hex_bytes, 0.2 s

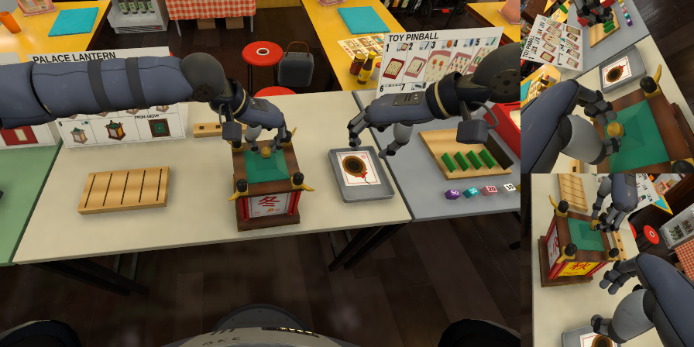R 222 390 324, 0 100 0, -87 0 50, 37, tips 15 21 124, 24 73 125, 6 73 126, -10 40 66, -21 39 59. L 12 437 365, 0 100 1, -95 0 -33, 21, tips 15 -29 124, 24 -65 125, 6 -65 125, -10 -43 56, -22 -42 51. Base. Head 0 56. Camera 693, 0 83 56, 100 0 0

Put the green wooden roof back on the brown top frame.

8008008008008008009CB8008008008008008008008008008008008008008008007FB81E6D58008008009577FE8CE80080073580180073680080280682F7F881081A800800800800800
